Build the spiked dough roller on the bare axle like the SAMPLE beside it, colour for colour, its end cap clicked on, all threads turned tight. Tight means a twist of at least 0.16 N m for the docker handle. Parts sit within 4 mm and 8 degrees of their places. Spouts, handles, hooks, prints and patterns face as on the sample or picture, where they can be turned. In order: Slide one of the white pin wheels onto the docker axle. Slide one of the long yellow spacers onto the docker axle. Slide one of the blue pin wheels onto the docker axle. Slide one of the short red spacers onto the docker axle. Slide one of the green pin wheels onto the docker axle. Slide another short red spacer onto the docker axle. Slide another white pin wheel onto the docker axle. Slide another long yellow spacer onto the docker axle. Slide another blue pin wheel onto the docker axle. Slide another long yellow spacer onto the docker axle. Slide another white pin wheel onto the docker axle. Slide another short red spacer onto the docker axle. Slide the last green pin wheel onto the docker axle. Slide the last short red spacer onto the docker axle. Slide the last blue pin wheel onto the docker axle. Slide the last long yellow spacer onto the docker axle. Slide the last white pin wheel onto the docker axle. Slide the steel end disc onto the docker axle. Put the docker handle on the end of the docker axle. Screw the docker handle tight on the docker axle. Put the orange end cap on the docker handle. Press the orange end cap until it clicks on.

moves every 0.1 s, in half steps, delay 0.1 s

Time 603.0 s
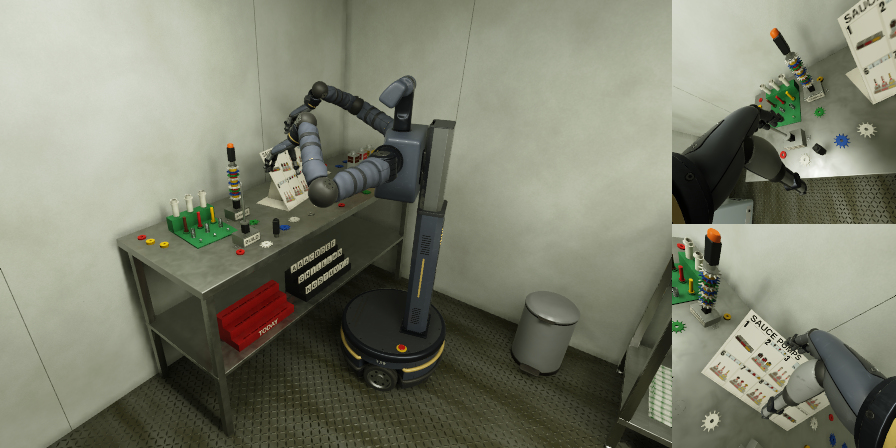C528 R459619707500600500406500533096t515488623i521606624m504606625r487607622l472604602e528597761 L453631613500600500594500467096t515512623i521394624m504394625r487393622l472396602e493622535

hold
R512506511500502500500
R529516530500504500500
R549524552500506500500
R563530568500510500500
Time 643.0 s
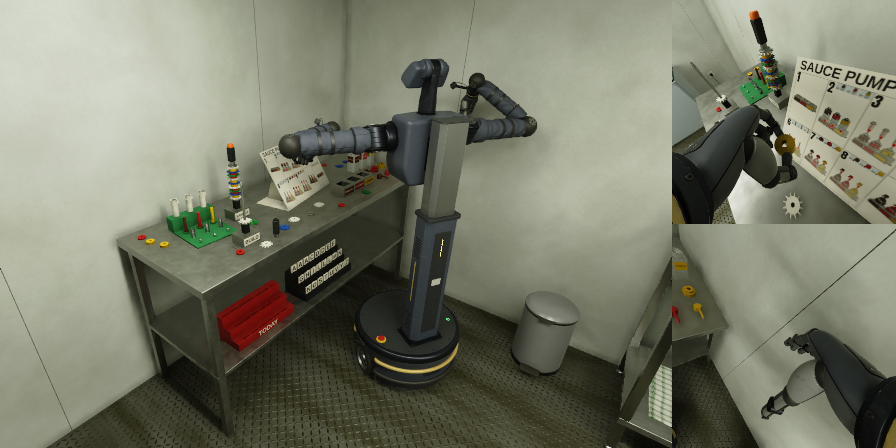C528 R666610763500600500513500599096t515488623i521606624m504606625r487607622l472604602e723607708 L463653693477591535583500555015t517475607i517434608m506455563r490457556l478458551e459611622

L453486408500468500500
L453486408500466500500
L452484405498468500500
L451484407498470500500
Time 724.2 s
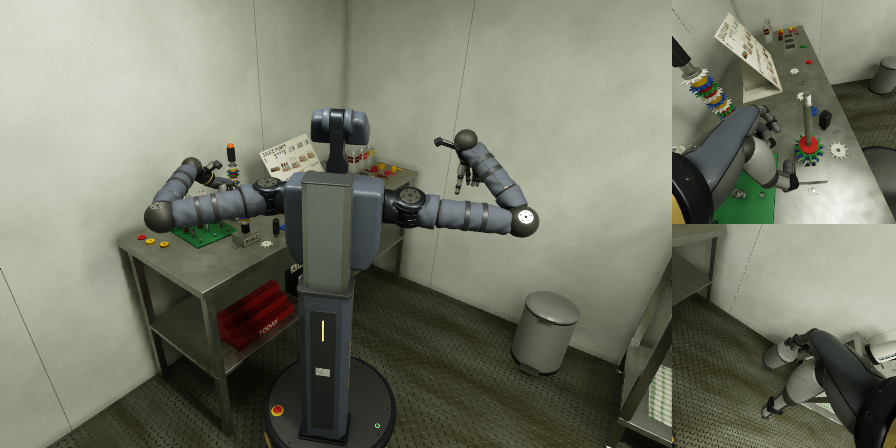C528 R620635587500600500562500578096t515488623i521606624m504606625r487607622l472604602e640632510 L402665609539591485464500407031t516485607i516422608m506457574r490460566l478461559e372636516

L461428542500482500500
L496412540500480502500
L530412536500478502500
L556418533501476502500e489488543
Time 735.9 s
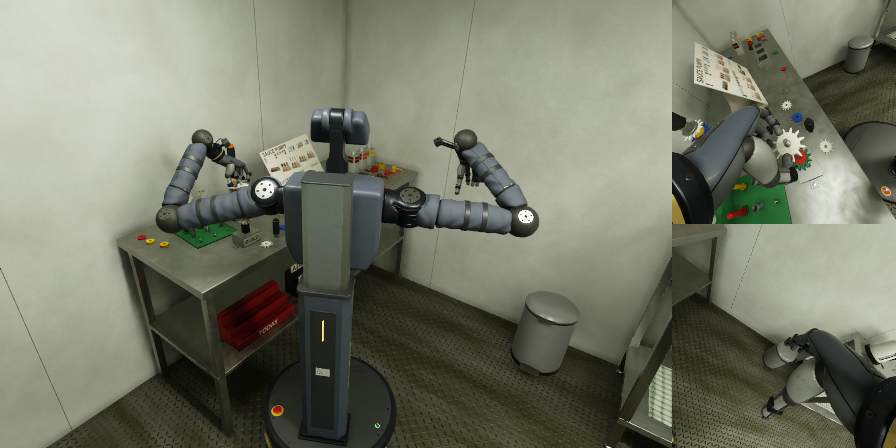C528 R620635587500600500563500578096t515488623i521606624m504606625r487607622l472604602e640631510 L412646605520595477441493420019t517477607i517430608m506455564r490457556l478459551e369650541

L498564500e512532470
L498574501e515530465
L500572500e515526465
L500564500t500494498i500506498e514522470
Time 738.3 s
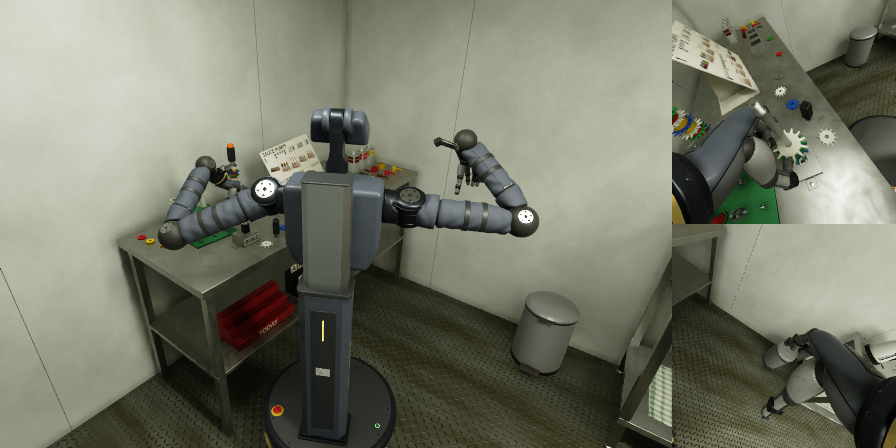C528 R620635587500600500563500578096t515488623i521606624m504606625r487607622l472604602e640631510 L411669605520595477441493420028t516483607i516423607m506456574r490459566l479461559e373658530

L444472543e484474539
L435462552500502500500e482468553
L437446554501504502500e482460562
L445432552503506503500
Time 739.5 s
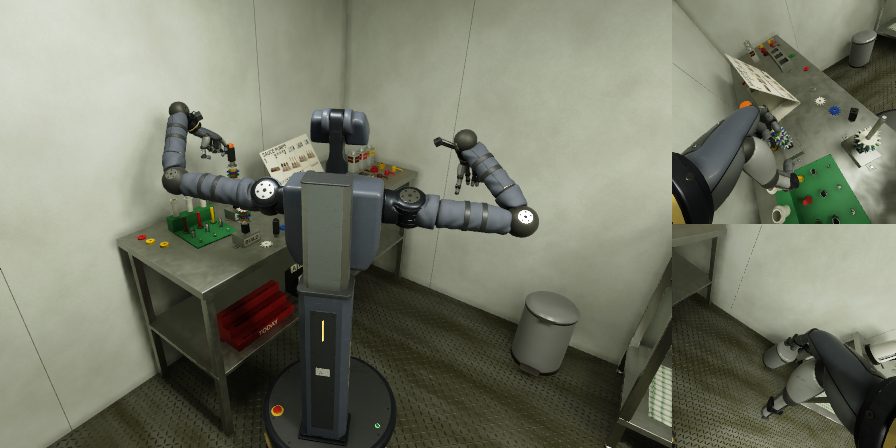C528 R620635587500600500563500578096t515488623i521606624m504606625r487607622l472604602e640632511 L382626637514597481433495426031t516484607i516421607m506456574r490459566l479461559e369624567

L467436564505508503500
L469466566505508503500
L475502564505506505500
L483542560505506505500
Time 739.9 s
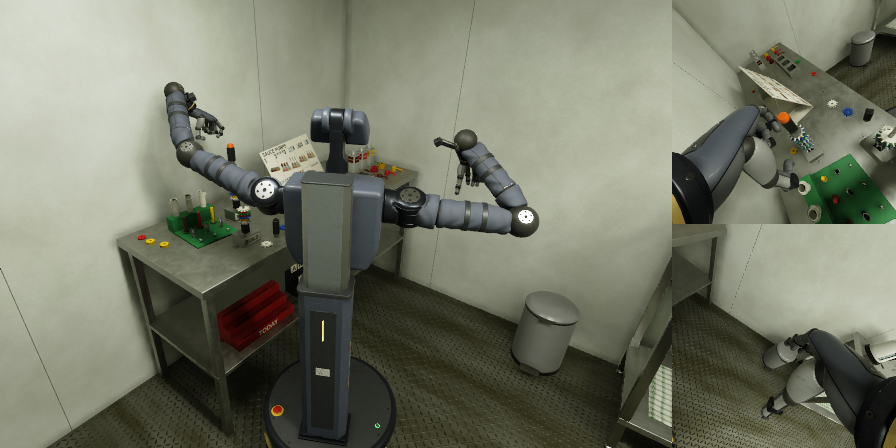C528 R620635587500600500563500578096t515488623i521606624m504606625r487607622l472604602e640631510 L375613651511598484428497430031t516484607i516421607m506456574r490459566l479461559e379606584

L489576553507508506500
L494592542507508504500
L500596533507508504500
L505598528507508504500e481542487
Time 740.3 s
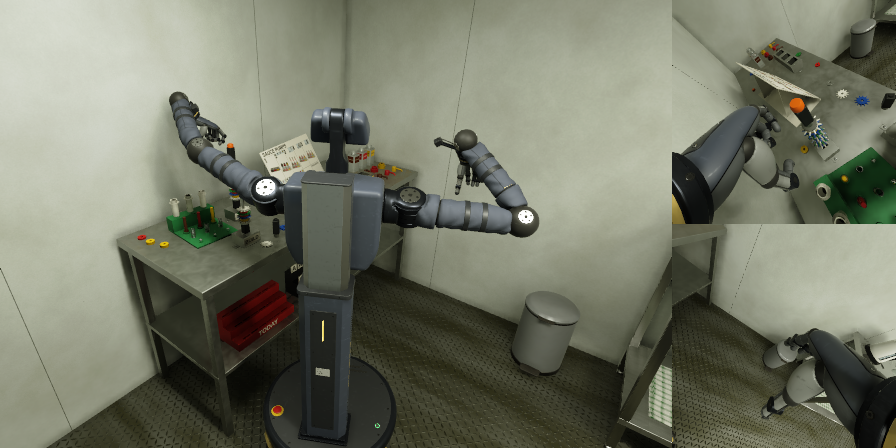C528 R620635587500600500563500578096t515488623i521606624m504606625r487607622l472604602e640632510 L372627662506599488425497434031t516484607i516421607m506456574r490459566l479461559e382609592

L510600527508508502500e483538485
L512600526506508501500
L511600523505506503500
L511598523508506502500
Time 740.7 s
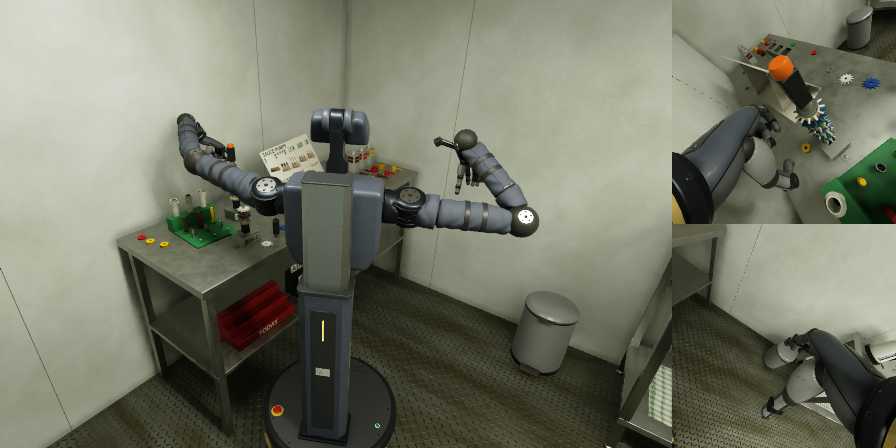C528 R620635587500600500562500578096t515488623i521606624m504606625r487607622l472604602e640631510 L374650669503600492421498439031t516484607i516421607m506456574r490459566l479461559e379618590

L513598522508506502500
L515598522506506501500
L516598525506506501500
L516598525506506501500e514526524
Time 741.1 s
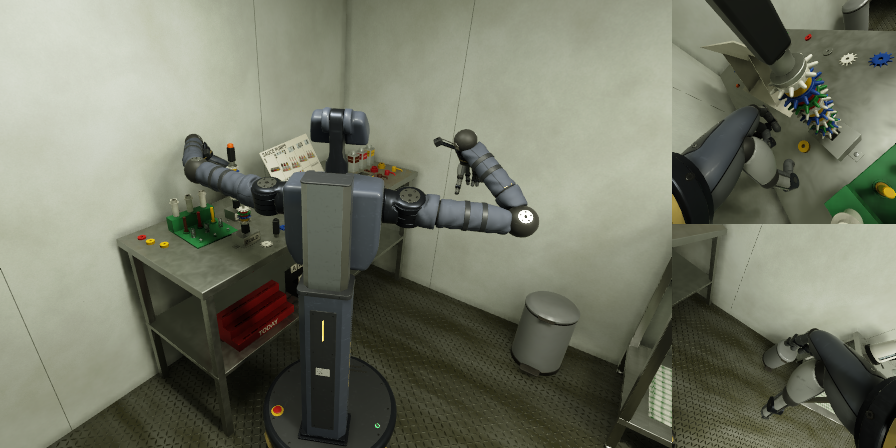C528 R620635587500600500562500578096t515488623i521606624m504606625r487607622l472604602e640632510 L377672674502600496418499443031t516484607i516421607m506456574r490459566l479461559e379626591

L517594523504504501500
L514576520503502503500
L509554515
L504526507502502500500
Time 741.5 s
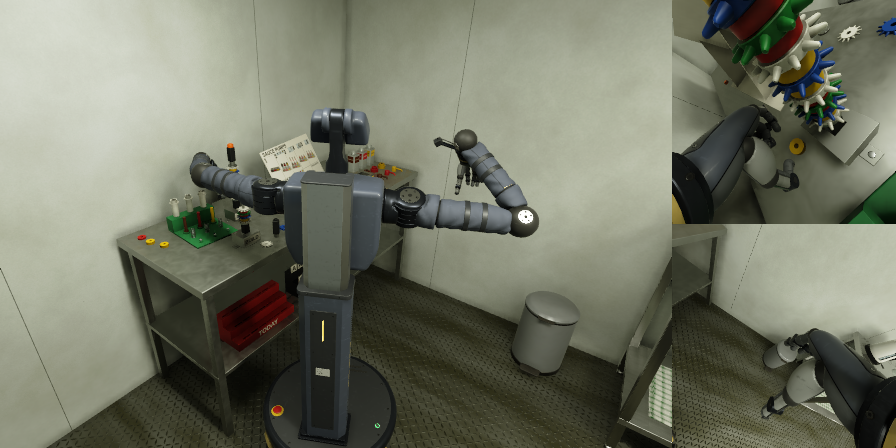C528 R620635587500600500563500578096t515488623i521606624m504606625r487607622l472604602e640632510 L380692679500600499416500446031t516484607i516421607m506456574r490459566l479461559e382633596

L502508500
hold
hold
hold
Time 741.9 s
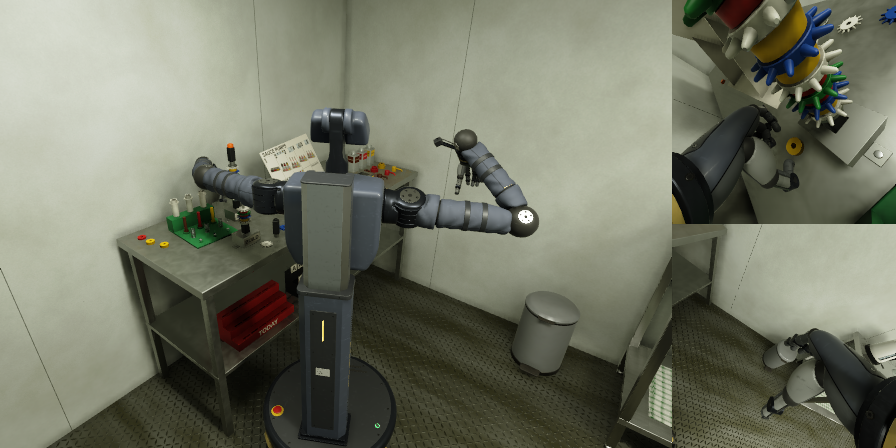C528 R620635587500600500563500578096t515488623i521606624m504606625r487607622l472604602e640632510 L381696680500600500415500447031t516484607i516421607m506456574r490459566l479461559e383634597

L503514503t500497499i500504500
L507532504t499498500i500503500
L508540502t500490498i501510497m500500498r500500498l500500499
L504540501t500497499i500502499m500501500r500501500l500500501
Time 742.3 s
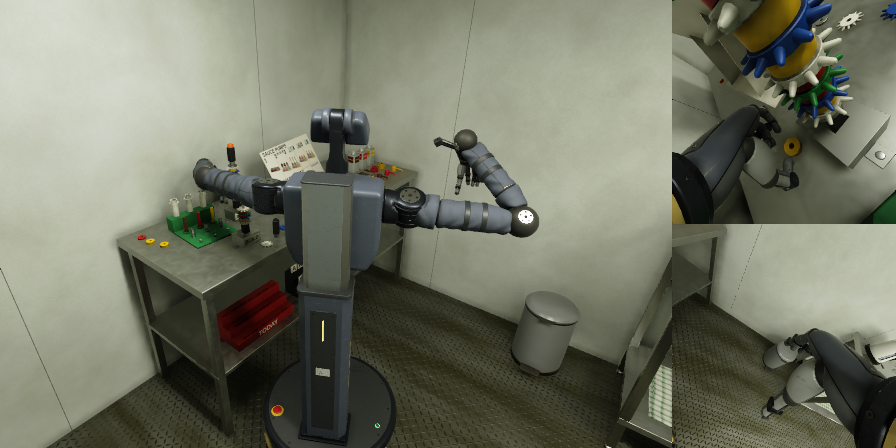C528 R620635587500600500563500578096t515488623i521606624m504606625r487607622l472604602e640632510 L382699681500600500415500447028t516483607i516424607m506456574r490459566l479461559e384636598

L502534500t501491498i501508498m500500498r500500498l500500499
L500522500t500503500i499497502m500500501r500500501l500500501
L500510500
Lt500505501
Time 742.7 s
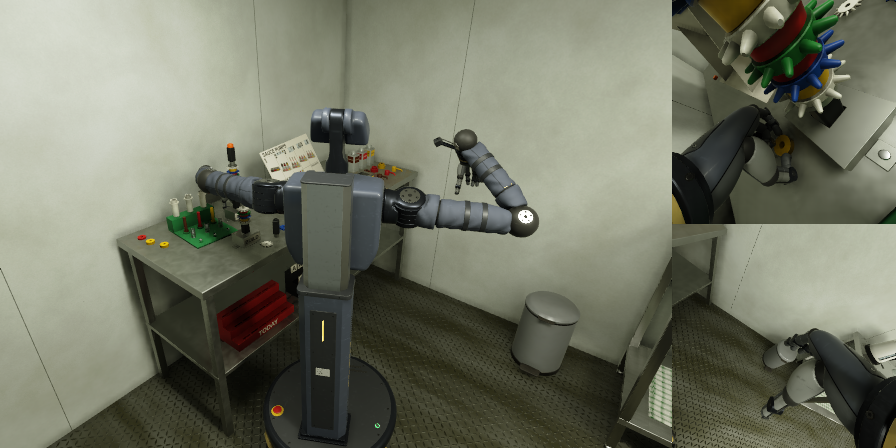C528 R620635587500600500563500578096t515488623i521606624m504606625r487607622l472604602e640632510 L382706681500600500415500447017t517476605i517430606m506456573r490460565l479461559e385639600

hold
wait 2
Lt501492500i501505500
Lt501490500
Li501505500
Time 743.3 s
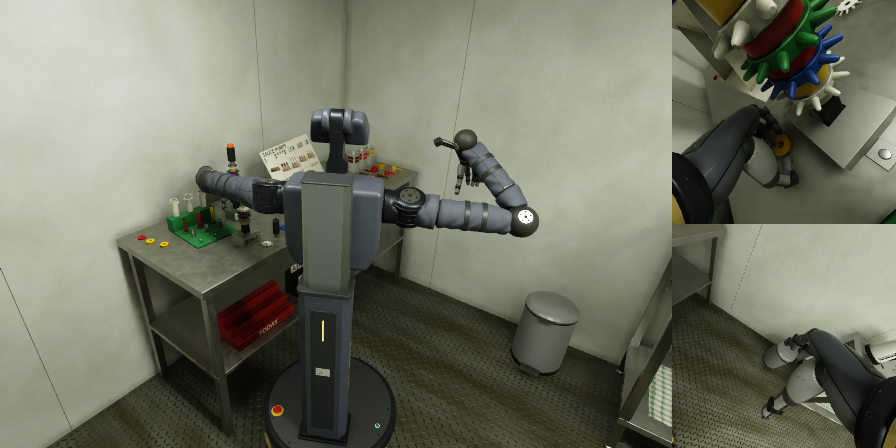C528 R620635587500600500563500578096t515488623i521606624m504606625r487607622l472604602e640632510 L382707681500600500415500447023t517479606i516427608m506456574r490460566l479461560e385639600

Lt500499500i500505500
Lt499502499i500505498r500500499
Lt500492496i502513494m500500497r500500497l500500498
Lt502481491i504519489l501500497
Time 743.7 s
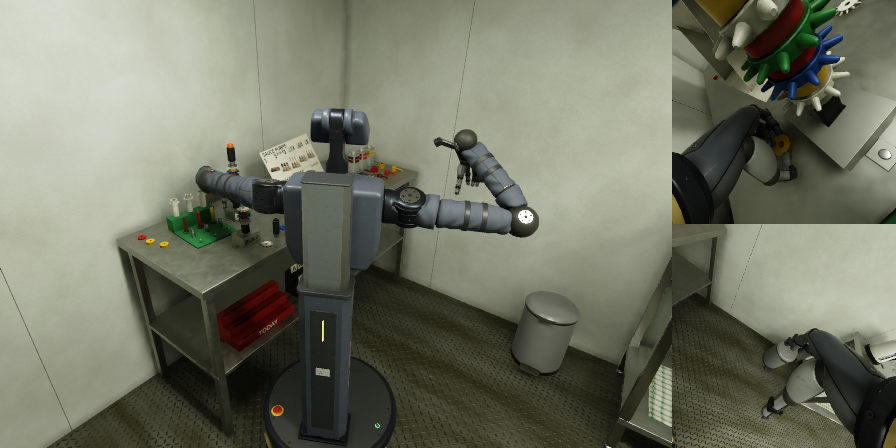C528 R620635587500600500563500578096t515488623i521606624m504606625r487607622l472604602e640632510 L382707681500600500415500447016t517475607i517432608m506456574r490460566l479461560e385639600

Lt503478490i504518490m500500497r500500497
Lt503476489i504521489m500500497r500500497l501499497
Lm500500497r500500497
Lt504478490i500521489m500500497r500500497l500500498
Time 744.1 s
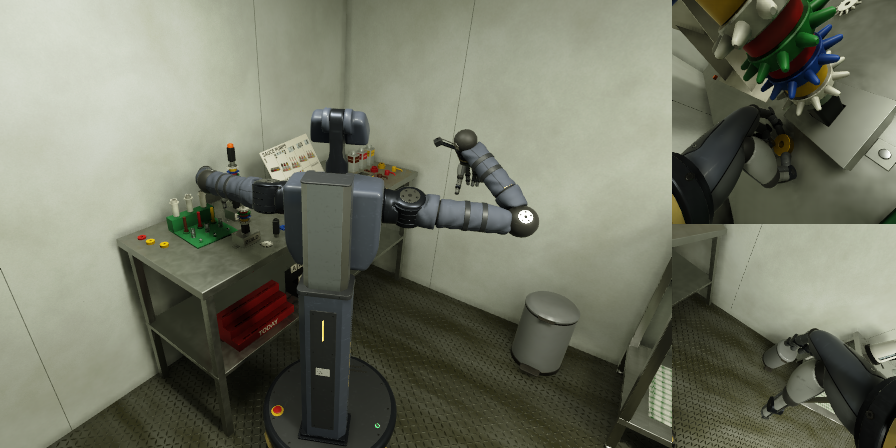C528 R620635587500600500563500578096t515488623i521606624m504606625r487607622l472604602e640632510 L382707681500600500415500447014t516474606i521433607m506456571r490460562l479460557e385639600

Lt504479490i502520489m500500497r500500497l500500498
Lt504480491i502519490m500500497l500500498
L500488500t503482492i502518491m500500497r500499497l500499498
L500466498i503517492m500500497l500499498
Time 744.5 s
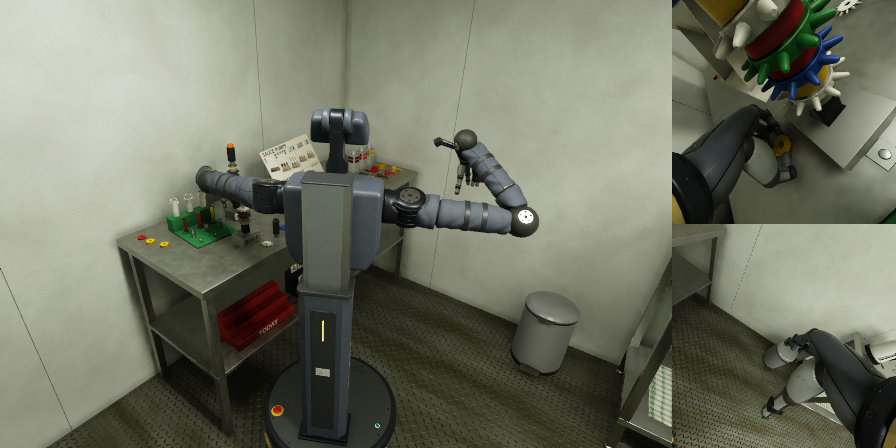C528 R620635587500600500563500578096t515488623i521606624m504606625r487607622l472604602e640632510 L382707681500600500415500447015t517474607i518433608m506456567r490460559l479460554e385639600

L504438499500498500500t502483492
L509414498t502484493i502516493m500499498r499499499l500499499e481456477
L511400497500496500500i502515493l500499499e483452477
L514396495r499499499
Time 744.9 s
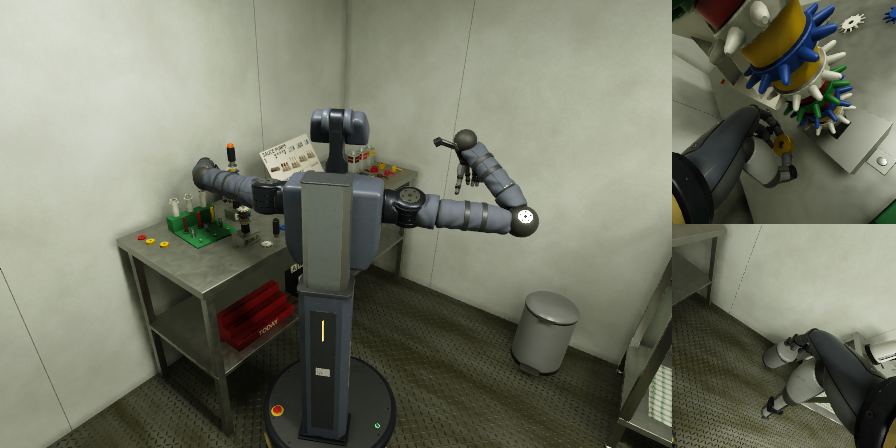C528 R620635587500600500563500578096t515488623i521606624m504606625r487607622l472604602e640632511 L383694681500600500416500446015t517474607i517433608m506456564r490459557l478459552e382633596

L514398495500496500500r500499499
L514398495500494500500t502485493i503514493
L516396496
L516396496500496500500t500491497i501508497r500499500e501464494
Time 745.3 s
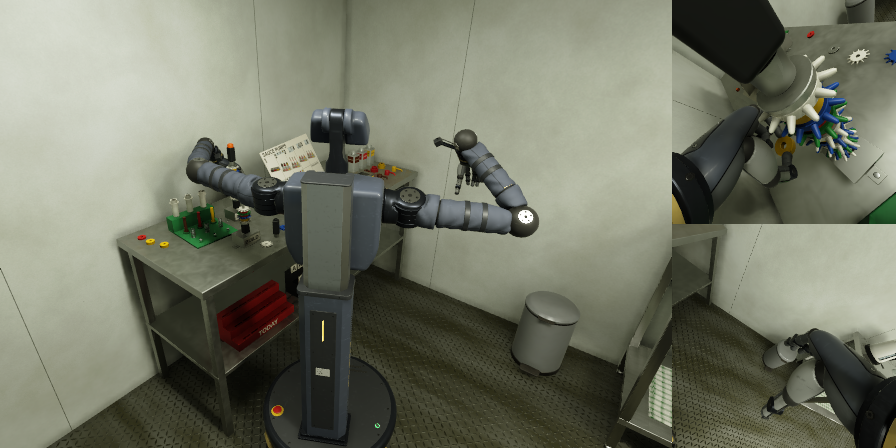C528 R620635587500600500563500578096t515488623i521606624m504606625r487607622l472604602e640632510 L386671680500600500418500443004t518467604i519440605m506455563r490458556l478458551e379625592

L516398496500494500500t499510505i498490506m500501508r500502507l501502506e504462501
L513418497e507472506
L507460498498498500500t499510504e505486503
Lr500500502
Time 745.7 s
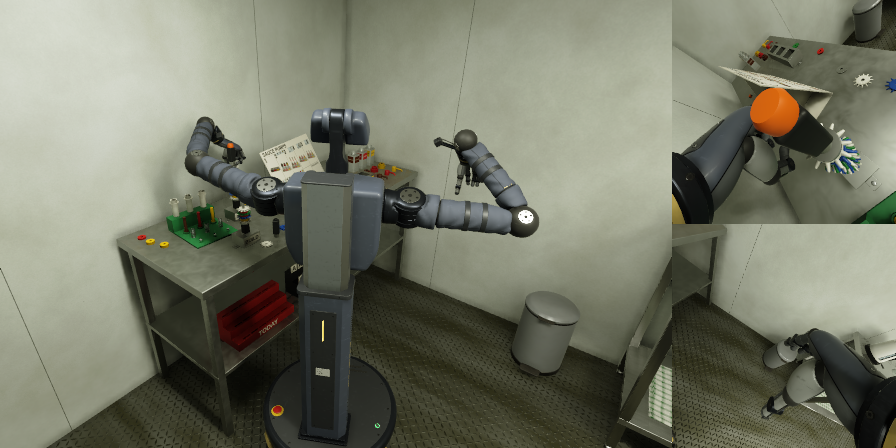C528 R620635587500600500563500578096t515488623i521606624m504606625r487607622l472604602e640632510 L389650678499600501420500440004t518467605i518439607m506456569r490459561l479460555e380618591

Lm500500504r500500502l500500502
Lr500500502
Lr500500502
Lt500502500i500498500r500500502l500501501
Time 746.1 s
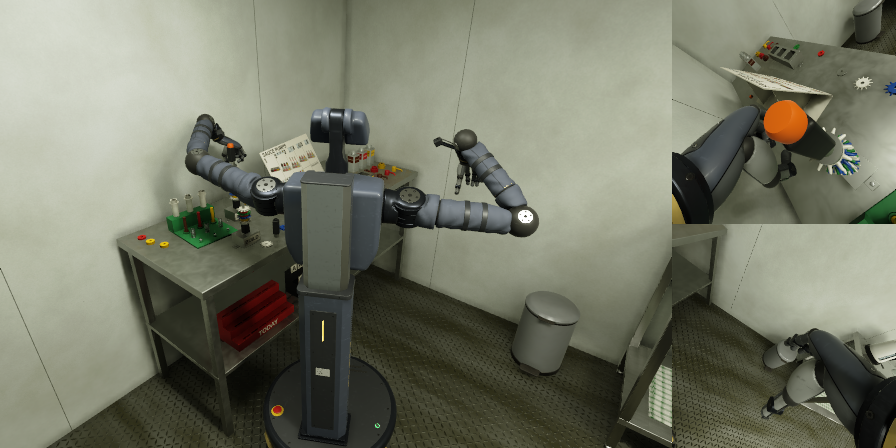C528 R620635587500600500562500578096t515488623i521606624m504606625r487607622l472604602e640632510 L389649678500600500420500440010t518471606i518436608m506457573r490459564l479460558e380618591

Lt499510501i499490500
Lt497513501i498486500
Lt498511501
hold
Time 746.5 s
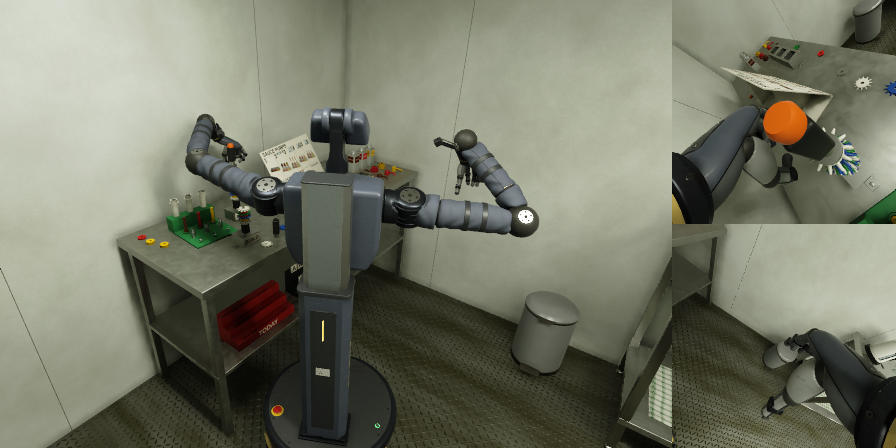C528 R620635587500600500563500578096t515488623i521606624m504606625r487607622l472604602e640632510 L390649678500600500420500440022t517479607i517427608m506456574r490460566l478461559e380618591

hold
hold
hold
L485522509500504500500
L471546515500508500500
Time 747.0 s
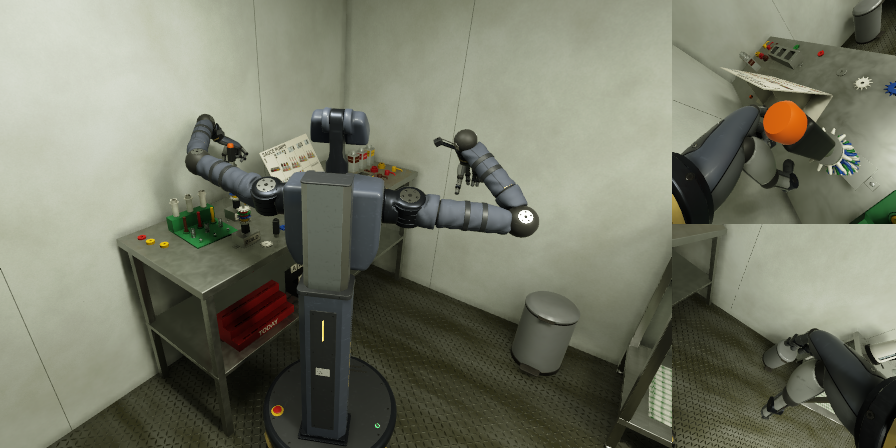C528 R620635587500600500563500578096t515488623i521606624m504606625r487607622l472604602e640632510 L390649678500600500420500440031t516484608i516421608m506456574r490460566l478461559e380618591

L469566517500510500500
L473578516500508500500
L479582511500506500500
L483582508500504500500
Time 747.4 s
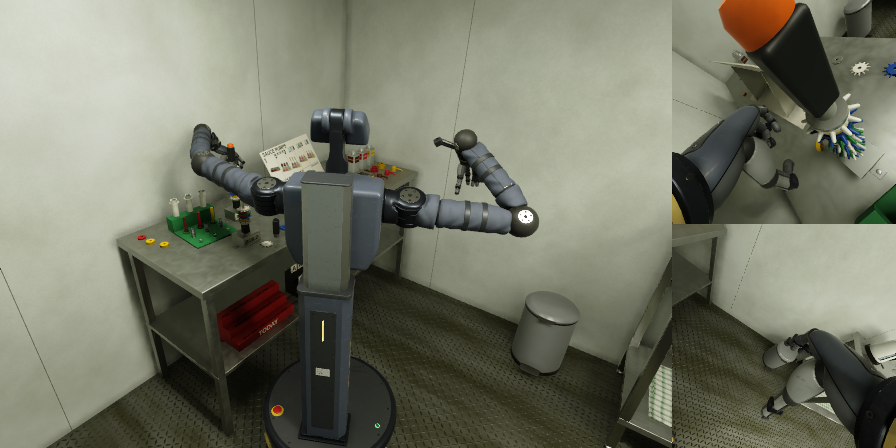C528 R620635587500600500562500578096t515488623i521606624m504606625r487607622l472604602e640632510 L383662682500600499416500445031t516484608i516421608m506456574r490460566l478461559e383622597

L486572507502504500500
L488556505
L493532502
hold
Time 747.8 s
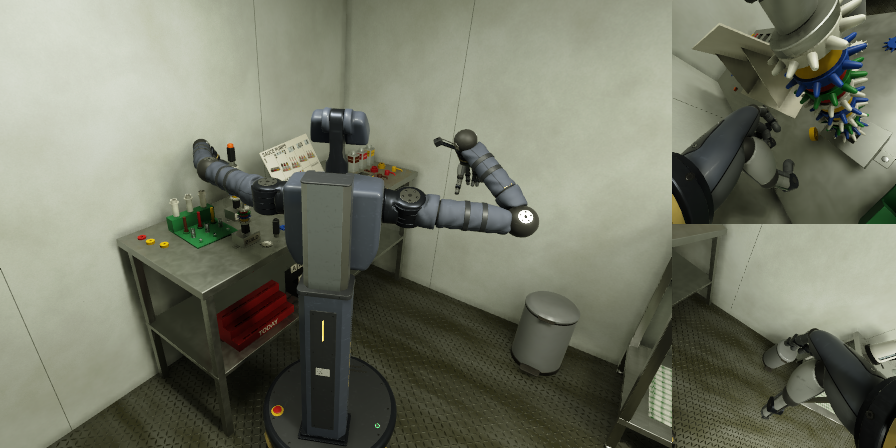C528 R620635587500600500563500578096t515488623i521606624m504606625r487607622l472604602e640632510 L380678683500600500415500448031t516484608i516421608m506456574r490460566l478461559e386629601

hold
hold
hold
hold
